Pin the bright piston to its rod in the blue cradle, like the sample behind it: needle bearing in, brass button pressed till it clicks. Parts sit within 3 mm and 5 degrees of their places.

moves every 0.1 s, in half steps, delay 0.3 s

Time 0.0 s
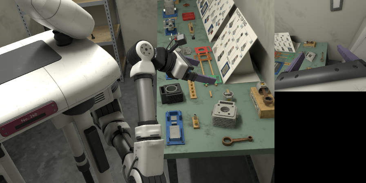C536 R537630439583551520524499403110e483665364

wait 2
B499503498
B499506496
B498508494
B498510492
B497513490
B497517488
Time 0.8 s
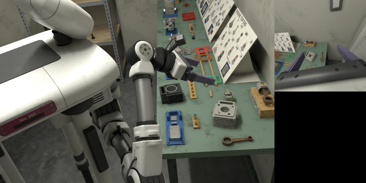C536 R536630439584551520523499403110e481665365

B496519487
B495521485
B495523483
B495526481
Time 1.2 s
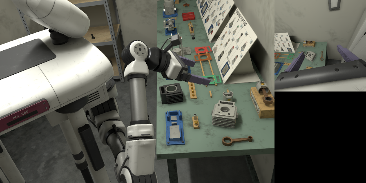C536 R532630439584551517520499402110e476665366

B494529479
B494531478
B493532476
B493534475
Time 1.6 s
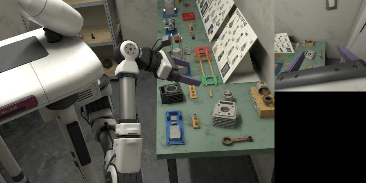C536 R526630439585551513515499401110e467665369

B493536473
B493538472
B492540471
B492542470
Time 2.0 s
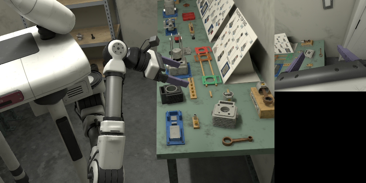C536 R518630440586551507509499400110e454665374

B492543469
B491544468
B491545468
B491546467
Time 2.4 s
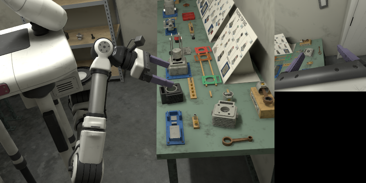C536 R507630442586551500500499400110e439665382

B491547466
B491547465
B491548465
B491548465
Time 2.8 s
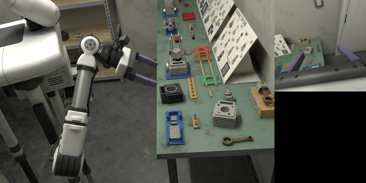C536 R498630445586551493492499400110e422665392

B491548465
B491548465
B491548465
B490548465
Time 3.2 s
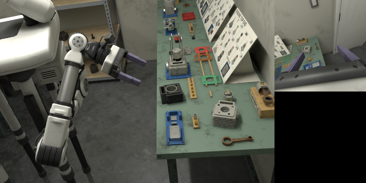C536 R485630450584551483480499402110e406665404

B490548465
B491547466
B492546466
B492545467
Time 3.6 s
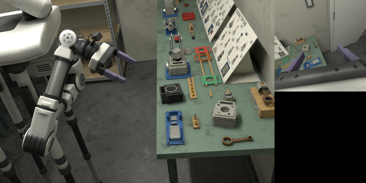C536 R474630456582551474470499404110e391665418

B491544468
B491543469
B492542470
B492540471
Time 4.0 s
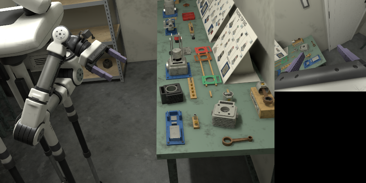C536 R464630462579551466461499408110e377665433

B492539472
B492537473
B493535474
B494533476
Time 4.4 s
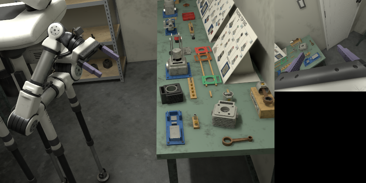C536 R456630469576551460453499411110e367665447

B494531478
B494528479
B494526481
B495524482
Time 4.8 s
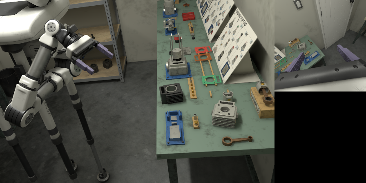C536 R449630475573551454447499415110e359665460

B496522484
B496519486
B496517488
B497514490
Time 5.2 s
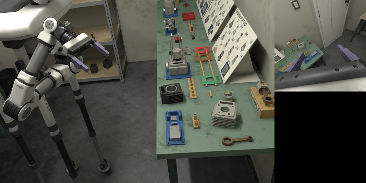C536 R445630480570551450442499418110e353665471

B498511492
B498508494
B499506495
hold
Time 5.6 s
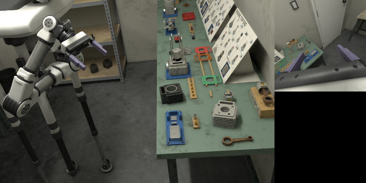C536 R442630483568551448440499420110e350665478

hold
hold
hold
hold
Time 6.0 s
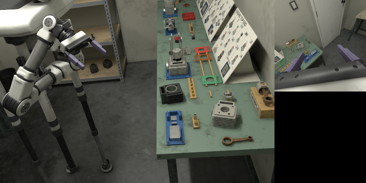C536 R441630484568551447439499421110e349665480

hold
hold
R526516498500504500460
R552534495500508500460e496472502
R577552496501510502460e506464494
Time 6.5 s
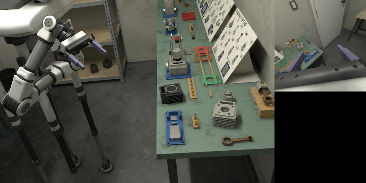C536 R441630484568551447439499421110e349665480

R586558495501510502500e540468481
R594560498501510502469
R596560501500512500500
R595560504500512500500
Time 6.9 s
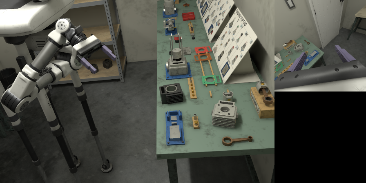C536 R453638483564552444435499424090e350660479

R595558509500512500500
R596558510501512502500
R595558513500510500500
R596556515500510500500
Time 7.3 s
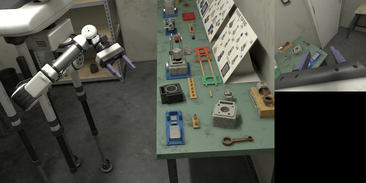C536 R472650483559553439429499430067e365654473

R595556518500510500500e612484497
R594556520503510501500e607462509
R594554523502510499500e605466515
R593552526500512500500e614482519
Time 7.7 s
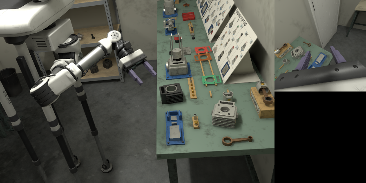C536 R492661486554553435424499436067e387650469

R594554527500510500500e612478529
R595552529500510500500e609480535
R592550533502510499500
R591552536503510501500
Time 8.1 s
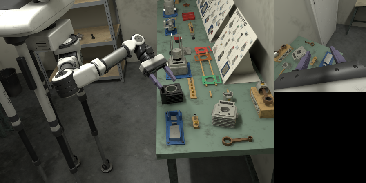C536 R509671490549554432419500441067e410645472

R590554538503510501500e602502552
R591552540502510499500e600500560
R590548543500510500500
R588554546502508499500
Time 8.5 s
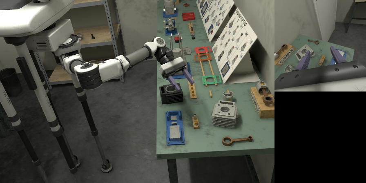C536 R530684498543555429414499448067e433644480

R586554547502508499500
R585552550502508499500
R584550553502510499500
R584550555500510500500
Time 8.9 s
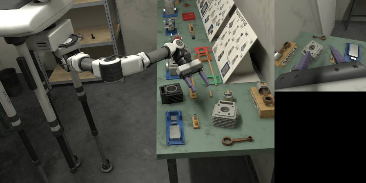C536 R546693506538556426411500454067e453648493

R582550556500508500500
R580550557502508499500
R576548557502508499500
R563540550502506499500
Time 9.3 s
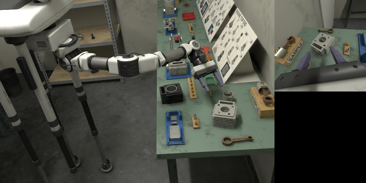C536 R565705517532556424408500461067e469656511

R546530539502504499500
R525516521
hold
R501502502500500500500
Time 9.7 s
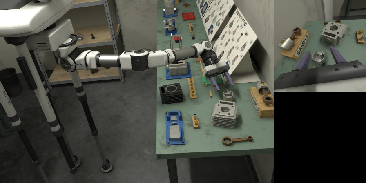C536 R580714528527557423406500467067e480665536

R500502500
hold
hold
hold
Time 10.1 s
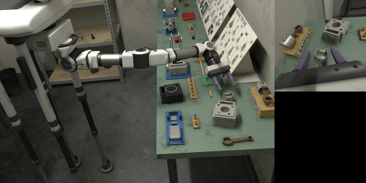C536 R582715530527557422405500467067e482668544

R501514497
R503528494
R504532491500502500500
R503526489
R503522489
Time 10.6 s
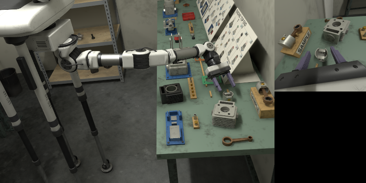C536 R582717530527557423405500467067e482668545

R503518489
R503510494
hold
hold
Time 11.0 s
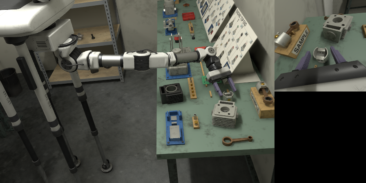C536 R583723527526557422405500468067e482672547

hold
R500500500500500500460
R500500500500500500460
R500500500500500500460
hold
R500500500500500500460
R500500500500500500460
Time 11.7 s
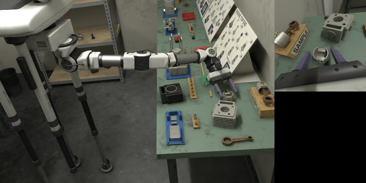C536 R583723527526557422405500468067e482673548

R500500500500500500490
R498500501500500500490
R498500501500500500490
R500500500
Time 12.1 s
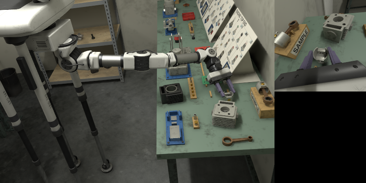C536 R583723527526557422405500468048e482673548

hold
hold
hold
hold
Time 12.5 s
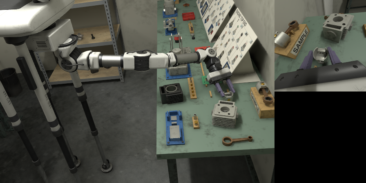C536 R583723527526557422405500468048e482673548

hold
R500476500
R495450498504500500500
R479426491515500499500
R463420481526500498500
R449432473533502498500
R440452473538502500500
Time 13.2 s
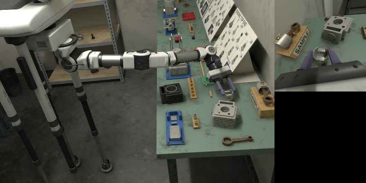C536 R583719527526558423405500468048e482670545

R439472474541502501500
R439482474543502500500
R439492474542502498500
R439496474540502499500
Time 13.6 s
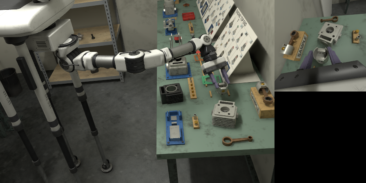C536 R573705522527573437405508469048e475659521

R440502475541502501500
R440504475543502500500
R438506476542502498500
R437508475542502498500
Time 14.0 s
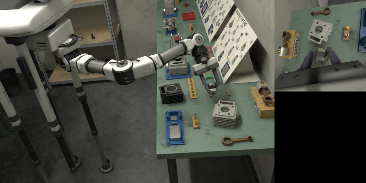C536 R560702517527588460405517474048e463660502

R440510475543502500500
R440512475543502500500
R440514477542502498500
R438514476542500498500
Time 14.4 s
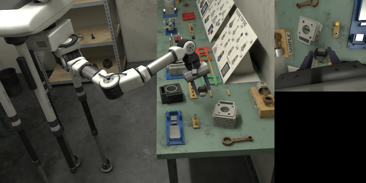C536 R547703512527595487405525481048e449666488

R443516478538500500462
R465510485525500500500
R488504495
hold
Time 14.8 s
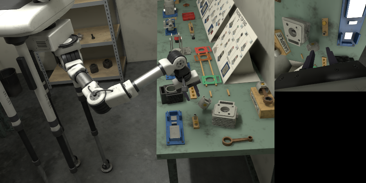C536 R535705507528595515405530490038e434677480

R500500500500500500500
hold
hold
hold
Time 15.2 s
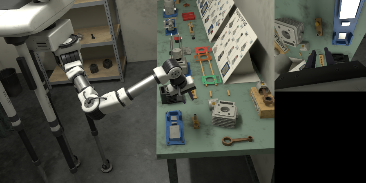C536 R530707505528593526405530493021e429681478

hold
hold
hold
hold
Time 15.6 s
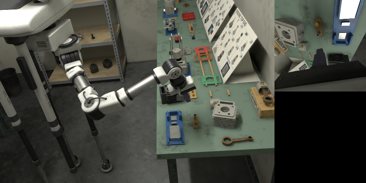C536 R530707505528592526405531493000e429682478

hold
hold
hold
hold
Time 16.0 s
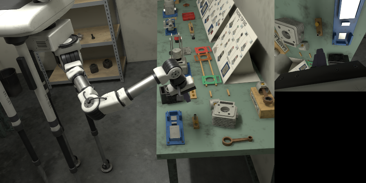C536 R530707505528592526405531493000e429681478

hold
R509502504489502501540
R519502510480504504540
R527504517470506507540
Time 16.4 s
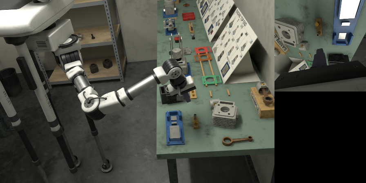C536 R530707505528592526405531493000e429681478

R532504517465508507540
R533504519463508508540
R532504517463508508540
R532504517463508506531
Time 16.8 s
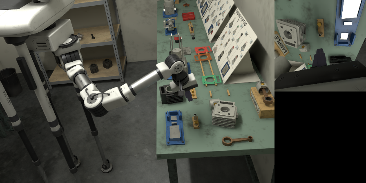C536 R533707506527595517404528492000e434677480

R533504516463510506500
R533504519463510506500
R533504519463508506500
R533504519463508506500
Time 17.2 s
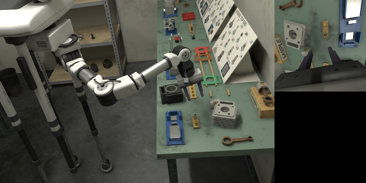C536 R540708510521597486402520492060e445669485

R533504519463508508500
R533504519463508508500
R531506520463508506500
R531508520463508506500
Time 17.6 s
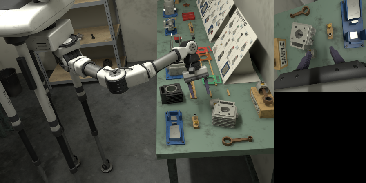C536 R546709514516591463401515493062e458662496

R532508522463508506500
R532512522463508506500
R532514522463508508500
R529522521465508507500
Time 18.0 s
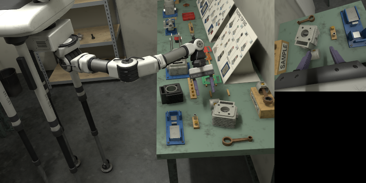C536 R554711518508577437400507497062e470660512

R527526522467506506500
R519532515475504504500
R512532510485502501500
R504522503
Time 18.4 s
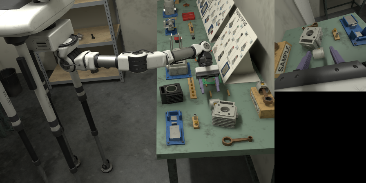C536 R560714523500558419400502502062e479664533

R501508502498500501500
hold
hold
hold
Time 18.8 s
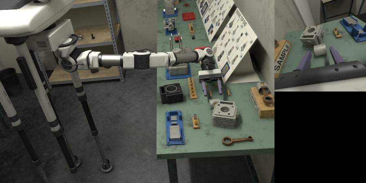C536 R563720525497547412400501504062e482671547

hold
hold
R503516492
R504532486500498500500
R502536483
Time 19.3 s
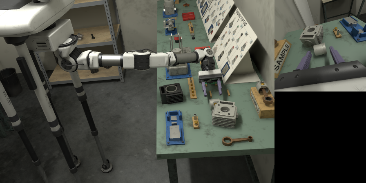C536 R563720525497547412400500504062e482671547

R501526484
R501518484
R500514487
R500508491
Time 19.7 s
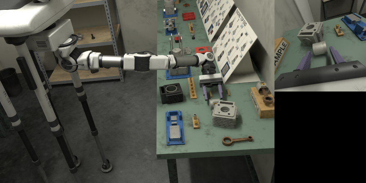C536 R564726522497547412400500503062e482674548

hold
hold
hold
R500500500500500500460
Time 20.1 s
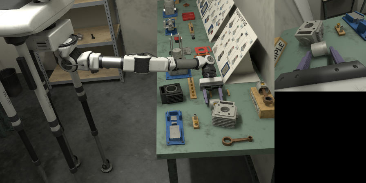C536 R564728520497547412400500503062e481676547

R500500500500500500460
R500500500500500500460
hold
R500500500500500500460
R500500500500500500490
R500500500500500500490
R500500500500500500490
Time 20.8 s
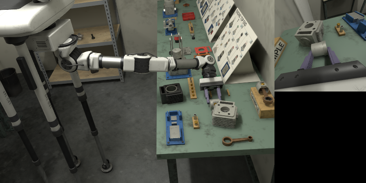C536 R564728520498547412400500503046e481676547

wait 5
R500482504503502496500
R499462507507504492500
R498448505514508484500
R495446503520512478500
R493450499523512474500
R488456499524514474500
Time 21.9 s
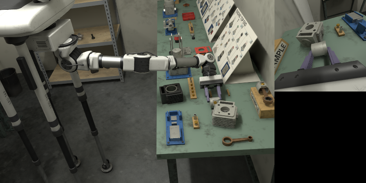C536 R564724521498549413400503504046e481673545

R488462499524514474500
R488466499524514474500
R486470499524514474500
R485472497524514474500
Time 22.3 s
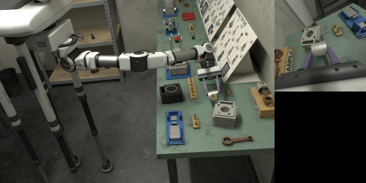C536 R562714521501563422403519514046e479664532

R482476496524512474500
R480482497524512474500
R479484495524514474500
R479486495524514474500e463518443
